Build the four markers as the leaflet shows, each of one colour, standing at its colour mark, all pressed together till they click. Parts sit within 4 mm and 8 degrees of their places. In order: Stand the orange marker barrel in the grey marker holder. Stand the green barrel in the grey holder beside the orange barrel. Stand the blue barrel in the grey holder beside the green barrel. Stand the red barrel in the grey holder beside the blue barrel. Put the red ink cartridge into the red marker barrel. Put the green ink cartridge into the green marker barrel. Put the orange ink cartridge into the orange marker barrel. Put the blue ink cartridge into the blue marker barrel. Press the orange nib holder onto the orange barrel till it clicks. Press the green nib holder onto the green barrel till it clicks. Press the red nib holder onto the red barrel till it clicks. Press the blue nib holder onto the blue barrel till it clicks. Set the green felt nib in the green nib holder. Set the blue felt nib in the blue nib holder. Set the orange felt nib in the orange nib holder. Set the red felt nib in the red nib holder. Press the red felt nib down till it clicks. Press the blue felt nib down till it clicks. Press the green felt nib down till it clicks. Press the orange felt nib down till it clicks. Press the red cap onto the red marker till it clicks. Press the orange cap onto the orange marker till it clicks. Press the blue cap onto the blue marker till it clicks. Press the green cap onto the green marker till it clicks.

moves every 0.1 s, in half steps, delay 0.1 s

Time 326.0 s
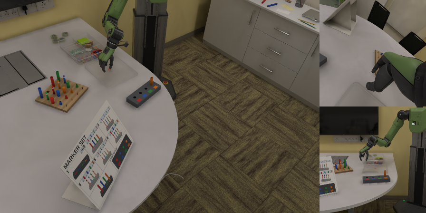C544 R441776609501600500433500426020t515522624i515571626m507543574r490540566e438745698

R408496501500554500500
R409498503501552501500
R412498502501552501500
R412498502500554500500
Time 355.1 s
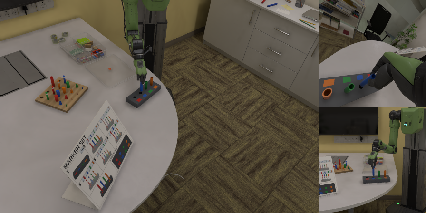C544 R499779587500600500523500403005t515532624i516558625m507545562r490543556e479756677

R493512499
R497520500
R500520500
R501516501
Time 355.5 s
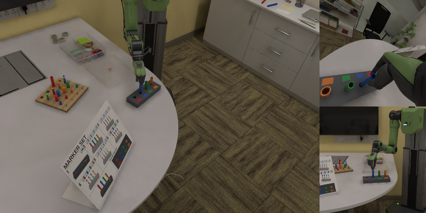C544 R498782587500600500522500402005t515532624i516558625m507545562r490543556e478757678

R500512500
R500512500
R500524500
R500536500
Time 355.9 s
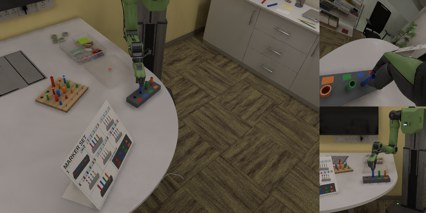C544 R498785587500600500522500402005t515532624i516558625m507545562r490543556e478757679

R500530500
R500518500
R500508500
hold
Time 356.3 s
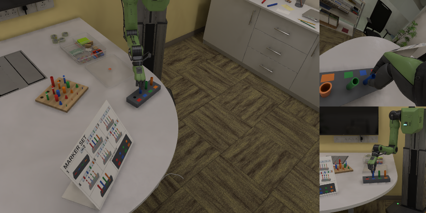C544 R498790587500600500522500402005t515532624i516558625m507545562r490543556e477757680

hold
R500498500t502510498i501491497
Rt501503499i501497499
R500496500t500499500i500501500
R500492500t500498500i500502500
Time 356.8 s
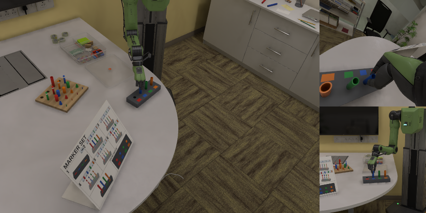C544 R498790587500600500522500402005t515531624i516558625m507545562r490543556e477757680

R500476500t500497500i500503500
R499460499t500496500i500504500
R487444488500506500500t500493500i499509500m500499505r500498504
R466438478500516500500t500495500i499508500m500499504r500499505
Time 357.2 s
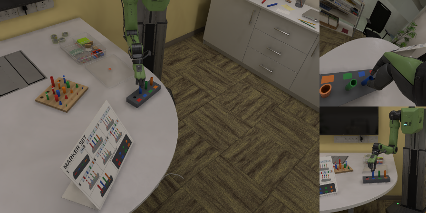C544 R498785587500600500522500402011t515528624i516562625m507545562r490543556e478757679

R426452475500530500500i499506500m500499508r500499505
R390472480500544500500m500500506r500499505
R375482488500552500500m499500506r500499504
R372488494500552500500m499500502r500499504
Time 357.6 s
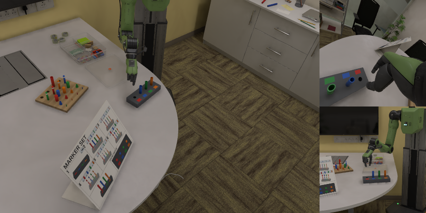C544 R483775582500600500500500400019t515523624i515570625m507543570r490542562e466755672

R377494498501552501500m500500502
R380496500501554501500
R383496503500554500500
R387496504499554501500m500500501
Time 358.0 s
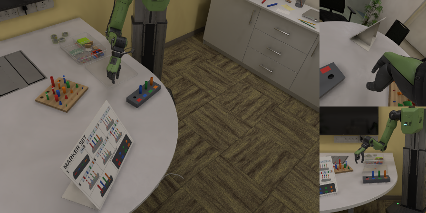C544 R456774581500600500461500408019t515523624i515571625m506543573r490541566e446751671

R393498507500552500500
R398498506501552501500
R404498506501552501500
R408498507500554500500
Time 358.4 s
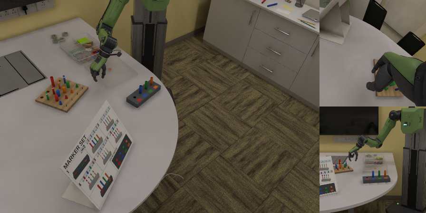C544 R433774582500600500428500431019t515523624i515571625m507543574r490541566e433744669

R413500511499554501500
R416500511499552501500
R421500510501552501500
R425502509501554501500
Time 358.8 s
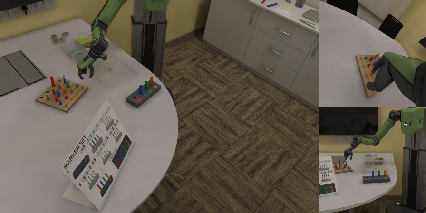C544 R414774584500600499406500465019t515523624i515571625m507543574r490541566e426739666

R427502510500554500500
R428502511500552500500
R430502513501552501500
R427502513501552501500
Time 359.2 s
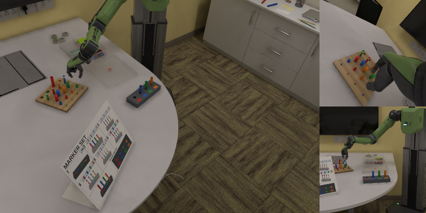C544 R398775585500600500400500506019t515523624i515571625m507543574r490541566e424734659

R417506515500552503500
R405510520499548501500
R395512525500536500500
R396516530500522500500
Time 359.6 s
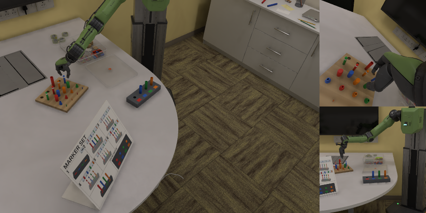C544 R380776588500600500410500543019t515523624i515571625m507543574r490541566e422726650

R414520534499512501500
R438524534499508501500
R465524525
R487522515
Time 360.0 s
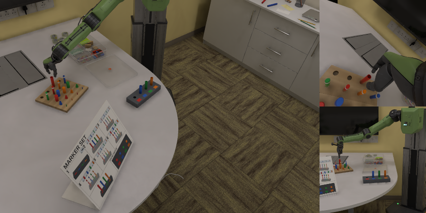C544 R361781595501600500416501555019t515523624i515571625m507543574r490541566e419718645

R498514509
R500506503
R500502500
hold
